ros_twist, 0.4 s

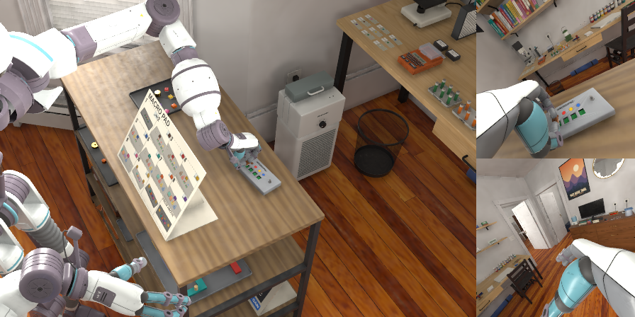R 653 -322 511, 41 70 -58, 88 -48 4, 119, tips 21 -14 152, 30 130 154, 6 130 155. L 624 455 44, 4 6 -100, -51 -85 -7, 1, tips 24 -42 133, 27 -72 135, 9 -55 81. Base. Camera 990 -926 1702, -18 63 -75, 95 30 2

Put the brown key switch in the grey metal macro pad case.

right_twist: {linear: {x: 0.000, y: 0.000, z: 0.000}, angular: {x: 0.00, y: 0.00, z: 0.00}}
right_gripper: {position: 0.119}
right_thumb: {thumb_x: 0.000, thumb_y: 0.000, thumb_z: 0.000}
right_index: {index_x: 0.000, index_y: 0.000, index_z: 0.000}
right_middle: {middle_x: 0.000, middle_y: 0.000, middle_z: 0.000}
left_twist: {linear: {x: -0.001, y: 0.000, z: -0.004}, angular: {x: 0.00, y: 0.00, z: 0.00}}
left_gripper: {position: 0.000}
left_thumb: {thumb_x: 0.000, thumb_y: 0.000, thumb_z: 0.000}
left_index: {index_x: 0.000, index_y: 0.000, index_z: 0.000}
left_middle: {middle_x: 0.000, middle_y: 0.000, middle_z: 0.000}
cmd_vel: {linear: {x: 0.000, y: 0.000}, angular: {z: 0.000}}
